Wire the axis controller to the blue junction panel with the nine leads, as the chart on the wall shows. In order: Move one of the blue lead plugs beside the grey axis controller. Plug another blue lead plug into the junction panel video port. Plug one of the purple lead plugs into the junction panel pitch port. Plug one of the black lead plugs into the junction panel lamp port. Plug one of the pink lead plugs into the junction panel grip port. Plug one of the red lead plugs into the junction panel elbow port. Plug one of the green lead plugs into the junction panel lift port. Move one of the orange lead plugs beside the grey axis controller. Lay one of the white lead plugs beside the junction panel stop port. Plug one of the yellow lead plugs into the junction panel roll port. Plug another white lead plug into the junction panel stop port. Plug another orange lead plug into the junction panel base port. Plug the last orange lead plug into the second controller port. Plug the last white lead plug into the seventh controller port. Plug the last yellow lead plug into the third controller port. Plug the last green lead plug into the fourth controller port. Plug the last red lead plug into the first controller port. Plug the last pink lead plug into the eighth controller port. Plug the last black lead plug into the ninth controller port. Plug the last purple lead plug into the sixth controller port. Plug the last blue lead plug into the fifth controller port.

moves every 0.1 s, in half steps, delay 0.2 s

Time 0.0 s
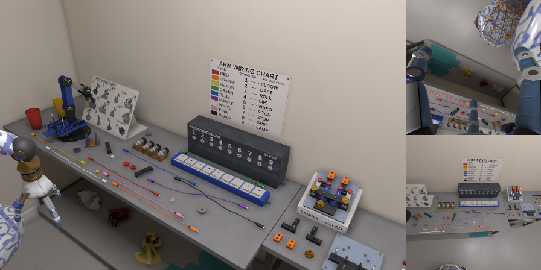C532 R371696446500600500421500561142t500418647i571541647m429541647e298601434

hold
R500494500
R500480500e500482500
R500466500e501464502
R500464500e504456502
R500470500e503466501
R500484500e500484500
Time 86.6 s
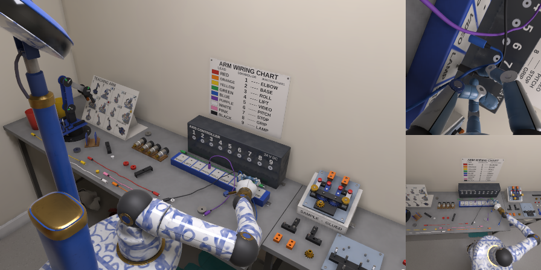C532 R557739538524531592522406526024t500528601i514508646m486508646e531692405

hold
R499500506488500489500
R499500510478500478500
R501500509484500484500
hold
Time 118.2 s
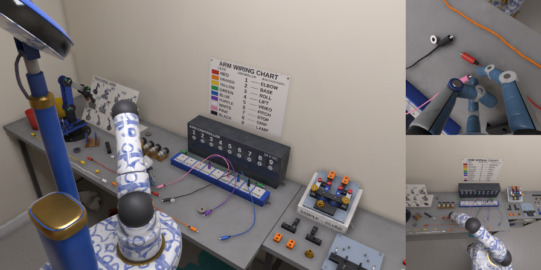C532 R442748540531593478424538554024t500528603i513508647m486508647e435632499

R506526469500476500500
R506530477500482500500
R505530489
R503520498
hold
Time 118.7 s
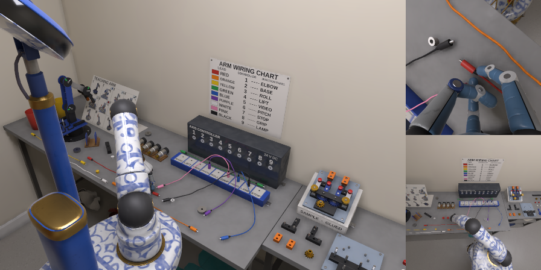C532 R443754536533593482419538544024t500528603i513508647m486508647e434632499

Ri501503502m499503502
Ri502505502m498505502
Ri490497498m509498498
Ri481491488m519491488
Rt500500498
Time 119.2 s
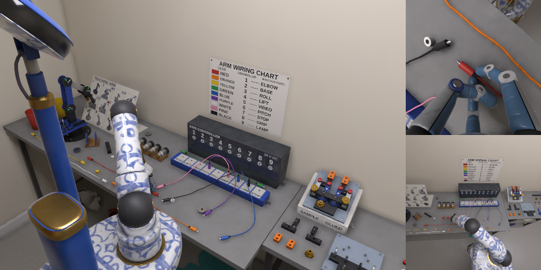C532 R443755536533593482419538544021t500528603i513506646m488506646e434632500

Rt500500499i486496491m514495491
Ri487500494m513499494
Rt500500501m513500494
Ri488500494
hold
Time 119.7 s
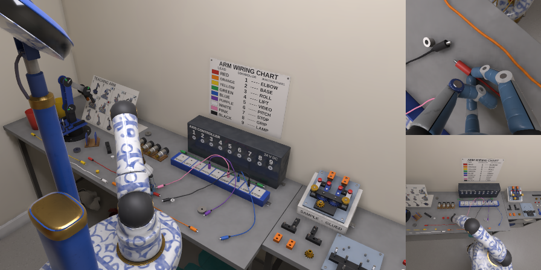C532 R443756536533593482419538544014t500528602i508500643m491501644e434633500

hold
hold
hold
R500482500
R500464500
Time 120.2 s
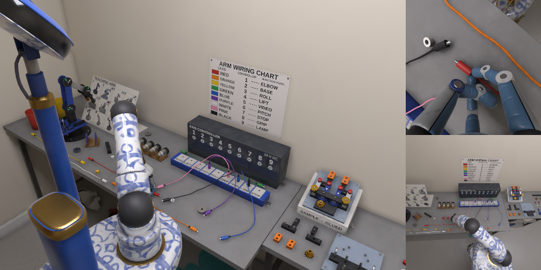C532 R443755536533593482419538544014t500528602i508501643m491501644e434633500

R501458497
R500462500
R500478500500500500500
hold
hold
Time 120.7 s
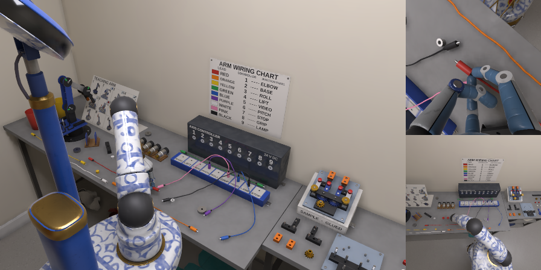C532 R443746536533593482419537545014t500528602i508501643m491501644e435627496

hold
R500484500
R498462501
R498426501
R499396503
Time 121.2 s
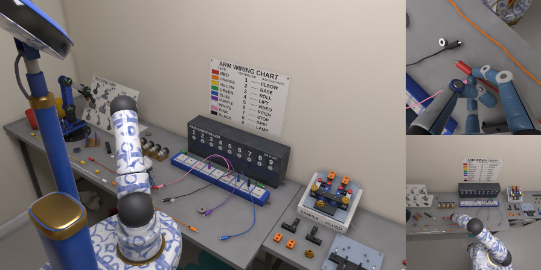C532 R443744536533593482419537544014t500528602i508501643m491501644e435626495

R501380502
R499376503
R499376503
R499376503502500499500
R501376504507496500500
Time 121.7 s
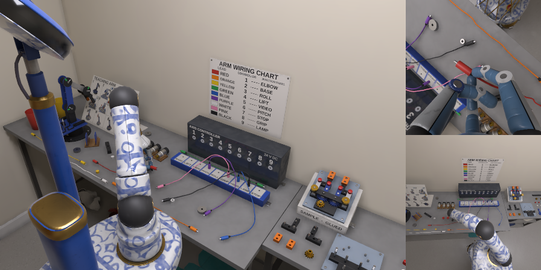C532 R443710537533593483418537544014t500528602i508501643m492501644e440610480

R499380506510492501500
R492390510514488500500
R483402518516486499500
R475412524518486498500
R470422530518484498500
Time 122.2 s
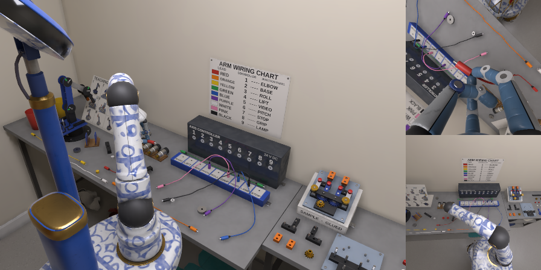C532 R441679540533594497414531541014t500528602i508501643m492501644e443601466

R471428532517484496500
R471432532515486497500
R475444527514486496500
R475456524514486496500
R477462523513486494500
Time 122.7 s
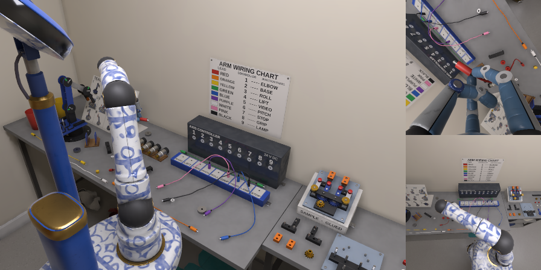C532 R433660548535592516410528533014t500528602i508501643m492501644e442599463

R479466519512486492500
R482472517510486493500
R489478512510488493500
R494488506
R498498501502498499500
